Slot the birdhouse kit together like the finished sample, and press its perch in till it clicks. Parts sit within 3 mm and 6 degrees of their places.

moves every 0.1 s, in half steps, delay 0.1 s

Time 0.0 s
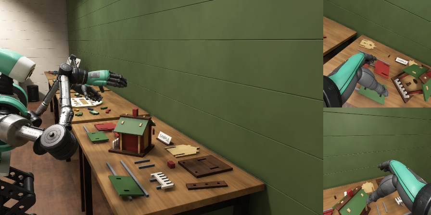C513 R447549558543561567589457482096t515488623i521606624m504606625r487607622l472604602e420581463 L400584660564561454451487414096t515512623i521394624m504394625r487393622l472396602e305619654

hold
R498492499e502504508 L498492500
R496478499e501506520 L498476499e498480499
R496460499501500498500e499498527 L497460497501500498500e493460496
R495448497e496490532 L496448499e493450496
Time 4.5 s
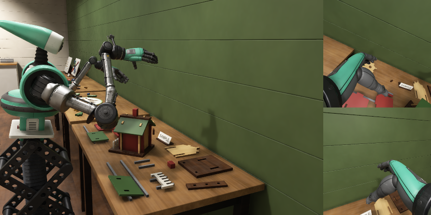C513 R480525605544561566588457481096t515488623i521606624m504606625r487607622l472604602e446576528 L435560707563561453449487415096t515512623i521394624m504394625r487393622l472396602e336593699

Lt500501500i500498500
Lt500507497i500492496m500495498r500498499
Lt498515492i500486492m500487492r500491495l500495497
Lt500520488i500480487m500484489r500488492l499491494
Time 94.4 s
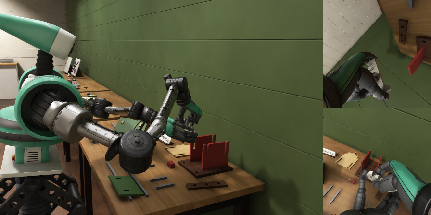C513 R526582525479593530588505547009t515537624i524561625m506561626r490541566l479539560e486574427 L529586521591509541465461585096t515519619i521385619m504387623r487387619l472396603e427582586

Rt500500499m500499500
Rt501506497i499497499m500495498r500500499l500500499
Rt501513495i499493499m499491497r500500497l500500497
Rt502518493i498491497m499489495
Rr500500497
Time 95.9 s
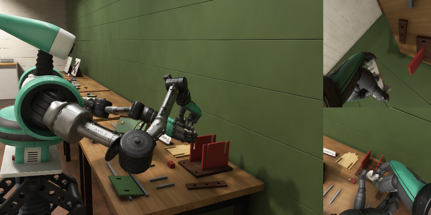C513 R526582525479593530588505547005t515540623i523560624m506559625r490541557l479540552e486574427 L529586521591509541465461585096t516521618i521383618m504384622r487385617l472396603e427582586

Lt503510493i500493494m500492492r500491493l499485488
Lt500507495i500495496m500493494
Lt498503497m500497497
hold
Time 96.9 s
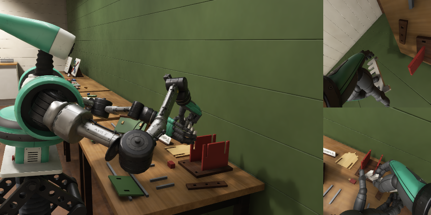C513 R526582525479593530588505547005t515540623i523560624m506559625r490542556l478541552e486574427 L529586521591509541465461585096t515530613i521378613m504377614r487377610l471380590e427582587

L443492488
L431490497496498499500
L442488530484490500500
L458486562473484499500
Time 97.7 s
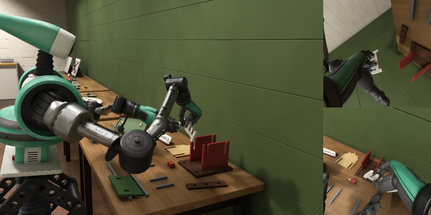C513 R526582525479593530588505547005t515540623i523560624m506559625r490542556l478541552e486574427 L510582535585520549453485587096t515529613i521378613m504377614r487377610l471380590e413588597

L484488566467482498500
L484490566468480498500e457504524
L486490566468480498500e458502521
R500502502498502499500 L486488566468482498500
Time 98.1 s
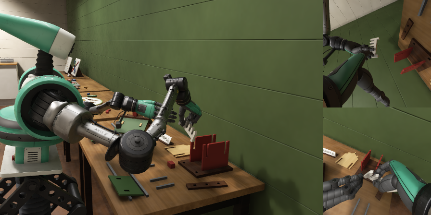C513 R526582525479593530588505547005t515540623i523560624m506559625r490542556l478541552e486574427 L506580550578532554441506581096t515529613i521378613m504377614r487377610l471380590e403590603

R502516516496502493500 L486490566467482500500
R504534532494502485500 L488488565467482500500
R508556547490504476500 L488490567468482498500
R511572559486506471500t501516494r500501499l500501499 L488490567468482498500
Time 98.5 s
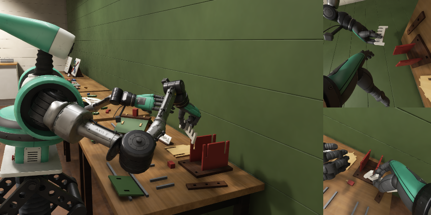C513 R527587529487595527589500546005t515540623i523560624m506559625r490542556l478541552e486575430 L503578564571545554432526568096t515529613i521378613m504377614r487377610l471380590e394591606

R511582565486506469500 L488490567467482500500
R511586565488504468500 L488490565467482500500
R510590562489504472500 L488490565467482498500
R511592557489506474500 L488488565468482498500
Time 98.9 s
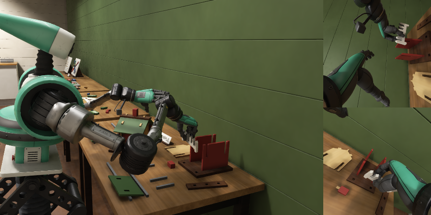C513 R530605543509598517589484544005t515540623i523560624m506559625r490543555l478542551e486580440 L500577579564558550424541550096t515529613i521378613m504377614r487377610l471380590e386590609

R509592549493504479500 L488488565469482500500
R507588542494502485500e488526540 L488490567467482500500
R506572525498502490500e491518527 L490490567467482498500
R505548511 L490490565468482498500
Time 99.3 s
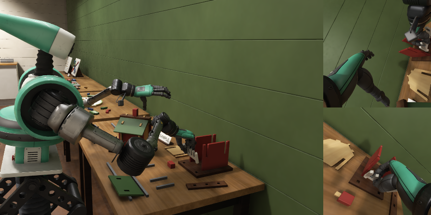C513 R532624553522597511587475543005t515540623i523560624m506559625r490543555l478542551e483587451 L497575593559569542419552528096t515529613i521378613m504377614r487377610l471380590e380589611

R501524504 L490490565469482500500
R498508500500500500500 L488492565467482500500
L488490565467482498500
R500500498 L490490567468482498500
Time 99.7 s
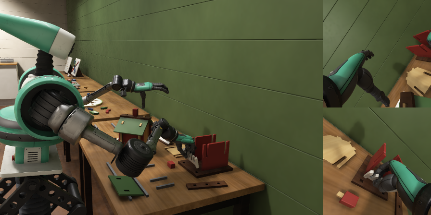C513 R533628554523597511587474542005t515540623i523560624m506559625r490543555l478542551e482589453 L495574607554578531418556503096t515529613i521378613m504377614r487377610l471380590e375588612

L490492565469484500500e489488507
L490492558471484499500
L491492546477486500500
L494496533485490500500
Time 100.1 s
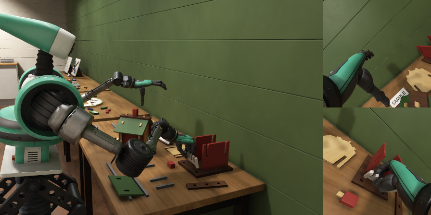C513 R533629553523597511587474542005t515540623i523560624m506559625r490543555l478542551e482589453 L492572620552583519419555480096t515529613i521378613m504377614r487377610l471380590e373586613

L498496517494496500500
hold
L500498498500500500500
hold
hold
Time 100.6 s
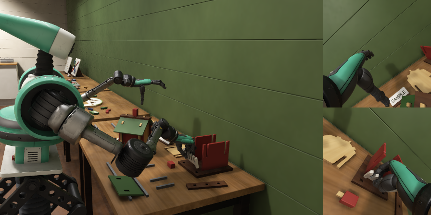C513 R533629553523597511587474542005t515540623i523560624m506559625r490543555l478542551e482589453 L492572622552584516420554475096t515529613i521378613m504377614r487377610l471380590e373586614

R494504500499498496500 L500500500
R490508501497496495500
R489512499497496495500
R492510500
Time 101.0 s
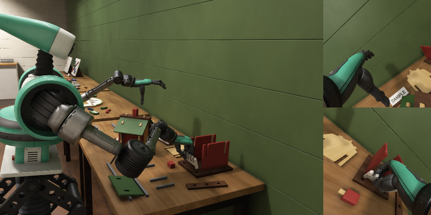C513 R532630553525596510585473544005t515540623i523560624m506559625r490543555l478542551e482590453 L492572623552584517420554475096t515529613i521378613m504377614r487377610l471380590e373586614

R496508499500498498500
hold
hold
R498498500
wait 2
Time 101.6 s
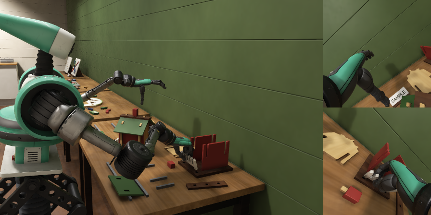C513 R531631553527596510584472546005t515540623i523560624m506559625r490543555l478542551e481590452 L492572622552584517420554475096t515529613i521378613m504377614r487377610l471380590e373586613

hold
R500502500500502500500
R500506500
R500508500
R500508500
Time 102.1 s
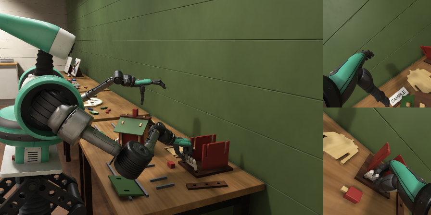C513 R531632553527596510585472545005t515540623i523560624m506559625r490543555l478542551e481591452 L492572623552584517420554475096t515529613i521378613m504377614r487377610l471380590e373586613

R500504498t501515494m499490495
R497502497
R495502497
R495502497
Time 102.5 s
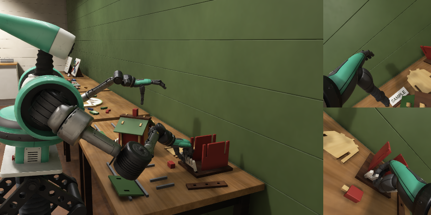C513 R530633553527596510585472545005t515540623i523560624m506559625r490543555l478542551e481591452 L492572622552584517420554475096t515529613i521378613m504377614r487377610l471380590e373586614

R495500497
hold
R498500499
R500502500500500502500
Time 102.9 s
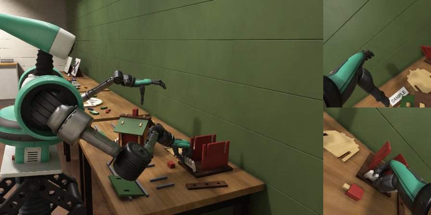C513 R530633553527596510585472545005t515540623i523560624m506559625r490543555l478542551e480592452 L492572622552584517420554475096t515529613i521378613m504377614r487377610l471380590e373586614

R505502503497500511500
R507500504490500519500
R512500505488500524500
R512500507488500526500
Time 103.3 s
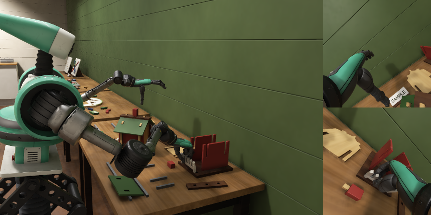C513 R530634553517598506587482546005t515540623i523560624m506559625r490543555l478542551e481590454 L492572622552584517420554475096t515529613i521378613m504377614r487377610l471380590e373586614

R510502506491500521500
R507502504493500514500
R504502501496500507500
hold
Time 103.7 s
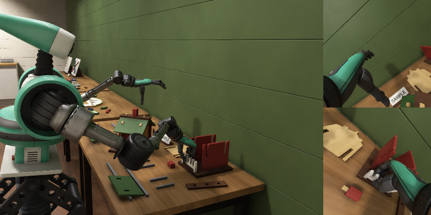C513 R532634554504600499589497546005t515540623i523560624m506559625r490543555l478542551e482587460 L492572622552584517420554475096t515529613i521378613m504377614r487377610l471380590e373586613

hold
hold
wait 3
R500510500
R500516500
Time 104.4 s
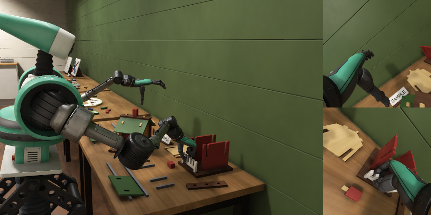C513 R532634554503600499588498547005t515540623i523560624m506559625r490543555l478542551e482587461 L492572622552584517420554475096t515529613i521378613m504377614r487377610l471380590e373586614

R500516498
hold
Rm500492497
hold
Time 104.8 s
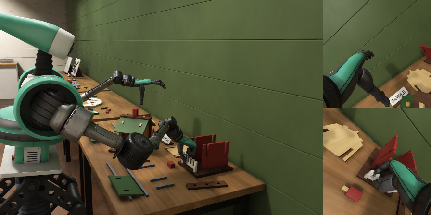C513 R532634554504600499588497547004t515539623i523559624m506559624r490543555l478542551e482587461 L492572622552584517420554475096t515529613i521378613m504377614r487377610l471380590e373586613

hold
hold
hold
R500502500500498498500
R500494500501496496500
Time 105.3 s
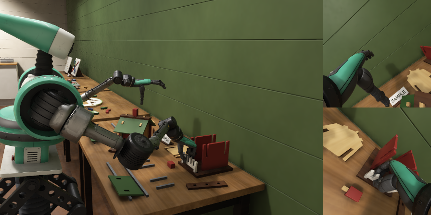C513 R532634554504600499588497547005t515539623i523559624m506559624r490543555l478542551e482587461 L492572622552584517420554475096t515529613i521378613m504377614r487377610l471380590e373586613

R502486500504496493500
R502482500506498490500e504494484
R498488499506498484500
R495496497507500480500
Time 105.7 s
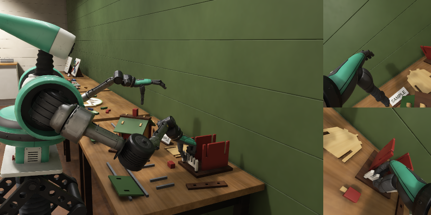C513 R532632554510599502587490549005t515539623i523560624m506559625r490543555l478542551e483587459 L492572623552584517420554475096t515529613i521378613m504377614r487377610l471380590e373586614

R493502496510500477500
R491502496512500476500
R493502496510500481500
R495500497507500486500
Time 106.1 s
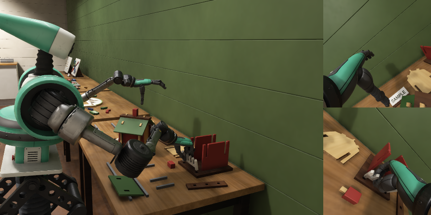C513 R531632554526596510584472547005t515539623i523560624m506559625r490543555l478542551e481590453 L492572623552584517420554475096t515529613i521378613m504377614r487377610l471380590e373586613

hold
hold
hold
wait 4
R498504500498502500500
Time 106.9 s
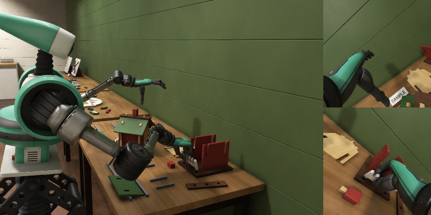C513 R531632554530595512582468547005t515539623i523560624m506559625r490543555l478542551e480591451 L492572622552584517420554475096t515529613i521378613m504377614r487377610l471380590e373586613

R498508500494504501500
R500508500
R502506500
R498506499
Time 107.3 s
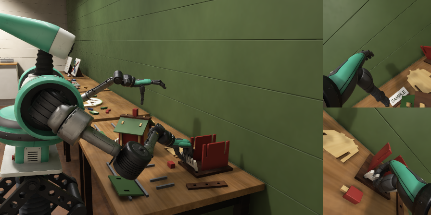C513 R531633554530595509583469546005t515539623i523560624m506559625r490543555l478542551e480591453 L492572623552584517420554475096t515529613i521378613m504377614r487377610l471380590e373586613

R495502497
R495500497
R495500497
hold
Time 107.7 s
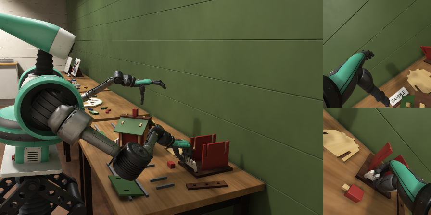C513 R530634553530595509583469546005t515539623i523560624m506559625r490543555l478542551e480592453 L492572622552584517420554475096t515529613i521378613m504377614r487377610l471380590e373586613

R498500499
R498502499
R500502498
R504502501494500510500
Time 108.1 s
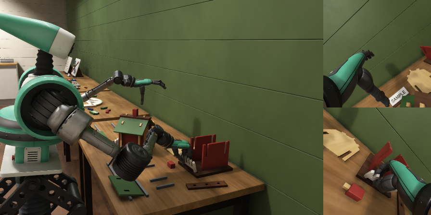C513 R530634553530595509583469546005t515539623i523560624m506559625r490543555l478542551e480592452 L492572622552584517420554475096t515529613i521378613m504377614r487377610l471380590e373586613

R509504504489500521500
R512504505488500526500
R512504505488500526500
R510506506491500521500e509480527
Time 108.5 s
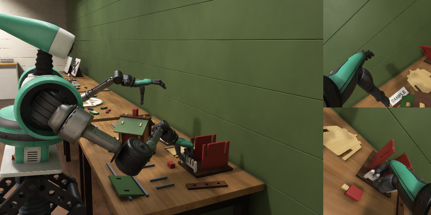C513 R531634554516599502587485547005t515539623i523560624m506559625r490543555l478542551e481590456 L492572622552584517420554475096t515529613i521378613m504377614r487377610l471380590e373586613

R507504504493500514500
R502504501496500507500
hold
hold
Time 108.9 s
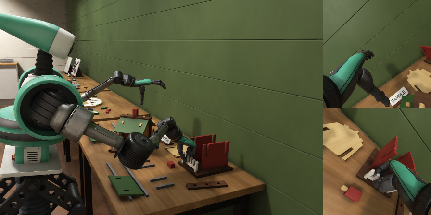C513 R532634554507600498588495548005t515540623i523560624m506559625r490543555l478542551e482586461 L492572622552584517420554475096t515529613i521378613m504377614r487377610l471380590e373586613

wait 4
R502498500502500493500
R504490499505500488500
R501490498510500481500t502514495m499490496
R497492497512500476500
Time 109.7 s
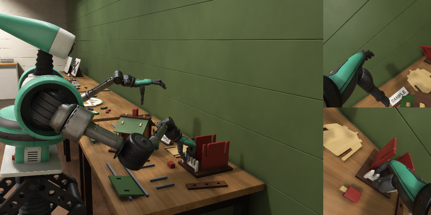C513 R533634554511599499587490548005t515539623i523560624m506559625r490543555l478542551e482587459 L492572623552584517420554475096t515529613i521378613m504377614r487377610l471380590e373586613

R493498496512500474500
R493500496512500474500
R493500496511500479500
R495500497506500484500t501516494m500493496
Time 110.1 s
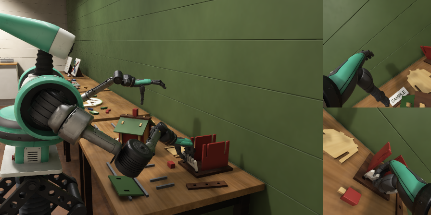C513 R532633554529595508584470546005t515539624i523560624m506558625r490543555l478542551e481591454 L492572622552584517420554475096t515529613i521378613m504377614r487377610l471380590e373586613

hold
R500500500501500498500
hold
hold
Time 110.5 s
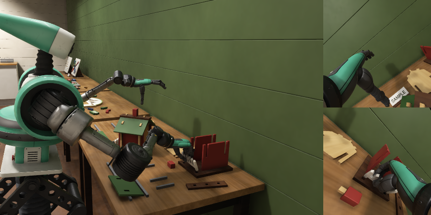C513 R532633553536593512581463545005t515539624i523560624m506558625r490543555l478542551e480592452 L492572623552584517420554475096t515529613i521378613m504377614r487377610l471380590e373586613

hold
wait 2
R500502500497496505500
R502504500496494509500
R504504499497494511500t500515495
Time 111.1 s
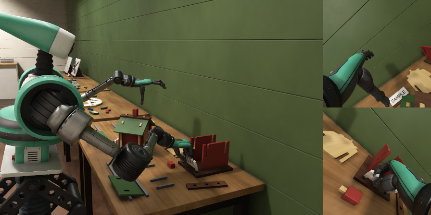C513 R532633553534593511581465547005t515539624i523560624m506558625r490543555l478542551e480592452 L492572623552584517420554475096t515529613i521378613m504377614r487377610l471380590e373586613

R504502499497496511500
R502504500
R498506500
R496506499500498500500
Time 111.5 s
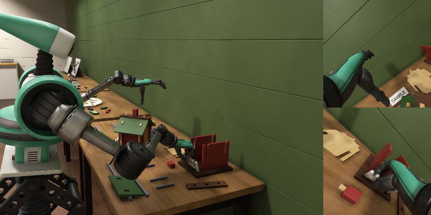C513 R532634553528596510582471549005t515539624i523560624m506559625r490543555l478542551e481591452 L492572622552584517420554475096t515529613i521378613m504377614r487377610l471380590e373586613

hold
R495502497
R495502497
R495500497
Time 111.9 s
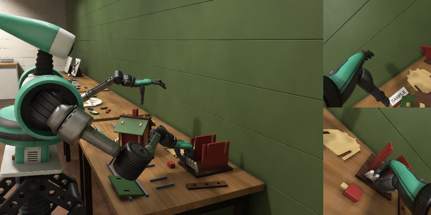C513 R532635553528596510582471550005t515539624i523560624m506559624r490543555l478542551e480591451 L492572623552584517420554475096t515529613i521378613m504377614r487377610l471380590e373586613

R497500497
Re504494499
R500502500499500502500
R504504501494500510500
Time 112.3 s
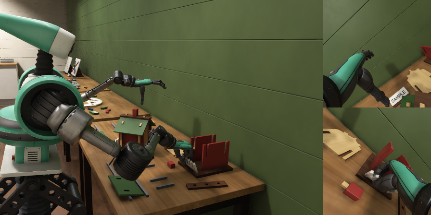C513 R531635553528596510582471550005t515539624i523560624m506558624r490543555l478542551e481591451 L492572623552584517420554475096t515529613i521378613m504377614r487377610l471380590e373586613

R507504502490500519500
R509502504488500524500
R510502506488500526500
R509500504491500521500
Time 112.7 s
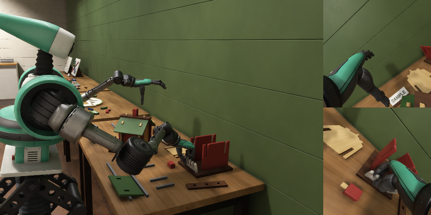C513 R532636553514599503585486551005t515539624i523560624m506558624r490543555l478542551e482588455 L492572623552584517420554475096t515529613i521378613m504377614r487377610l471380590e373586613

R505498503493500514500t500516494m500493498
R502496501
R500498500499500502500
hold
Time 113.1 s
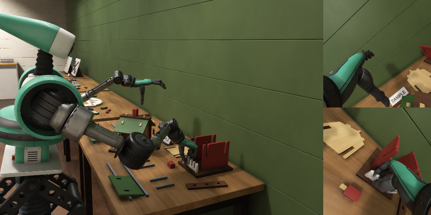C513 R533636554505600499586496552005t515539624i523560624m506559625r490543555l478542551e483586460 L492572622552584517420554475096t515529613i521378613m504377614r487377610l471380590e373586613

hold
hold
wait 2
R500504500
R500506500
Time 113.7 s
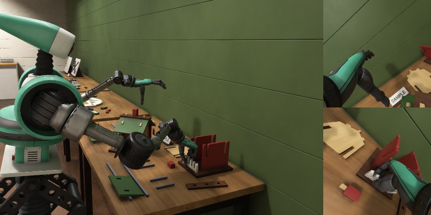C513 R533636554505600499586497552005t515539624i523560624m506559625r490543555l478542551e483586460 L492572622552584517420554475096t515529613i521378613m504377614r487377610l471380590e373586613

R500504500
hold
hold
hold
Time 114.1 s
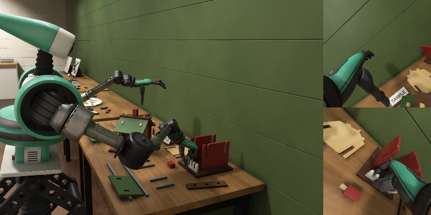C513 R533637554505600499586497552005t515539624i523560624m506559625r490543555l478542551e483586460 L492572622552584517420554475096t515529613i521378613m504377614r487377610l471380590e373586613

hold
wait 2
R500506500
R500510500
R500510498
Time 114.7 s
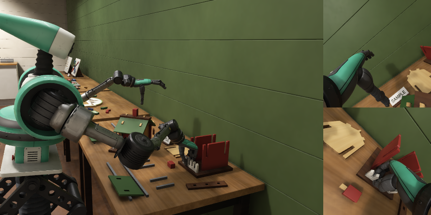C513 R533637554505600499586496552005t515539624i523560624m506558625r490543555l478542551e483586460 L492572622552584517420554475096t515529613i521378613m504377614r487377610l471380590e373586613

R500510498
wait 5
R503500497498498500500
R507492494498494499500
R511486493498494499500
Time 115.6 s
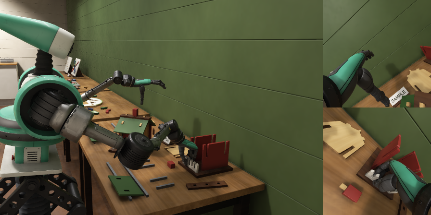C513 R533637554505600499585497552005t515539624i523560624m506559625r490543555l478542551e483586460 L492572622552584517420554475096t515529613i521378613m504377614r487377610l471380590e373586613

R509480494501494496500
R503486495503496489500t499516494m499492496
R499494494508498482500
R495498497510500477500e498512469
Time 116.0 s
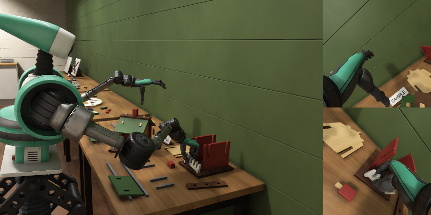C513 R535634552509600499583493555005t515539624i523560624m506559625r490543555l478542551e483585458 L492572622552584517420554475096t515529613i521378613m504377614r487377610l471380590e373586613

R495500497512500474500
R495500497511500479500
R496498499507500486500
R498498500
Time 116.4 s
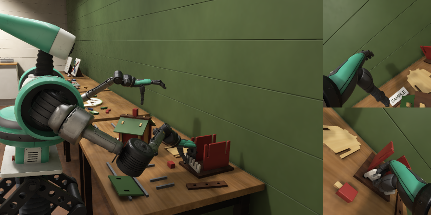C513 R534634552526596507580475554005t515539624i523560624m506559625r490543555l478542551e482589451 L492572622552584517420554475096t515529613i521378613m504377614r487377610l471380590e373586614

R500498500501500498500
hold
hold
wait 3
R500498500497498505500
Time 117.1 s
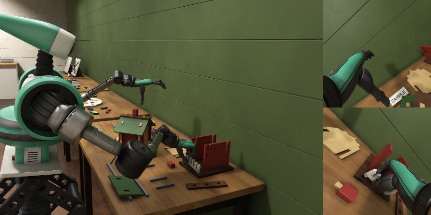C513 R534634552528595509579471554005t515539624i523560625m506559625r490543555l478542551e482589451 L492572622552584517420554475096t515529613i521378613m504377614r487377610l471380590e373586614

R500498502494496510500
R500498502492496510500
R499498502494498508500
R499500502495500503500
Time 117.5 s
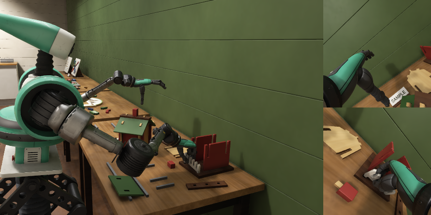C513 R534634552523597506580478556005t515539624i523560624m506558625r490543555l478542551e483588452 L492572622552584517420554475096t515529613i521378613m504377614r487377610l471380590e373586614

R500502502494500500500
R500502502
R500502502498500499500
R498502500498500499500
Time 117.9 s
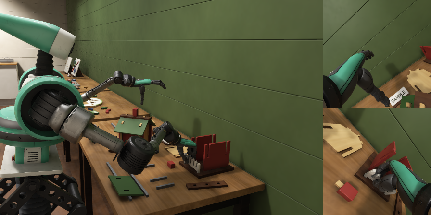C513 R534634553522598502580481557005t515539624i523560624m506558625r490543555l478542551e483587454 L492572623552584517420554475096t515529613i521378613m504377614r487377610l471380590e373586614

R496500499498500499500
R496500499498498499500
R498500500498498499500
R500502500498500499500
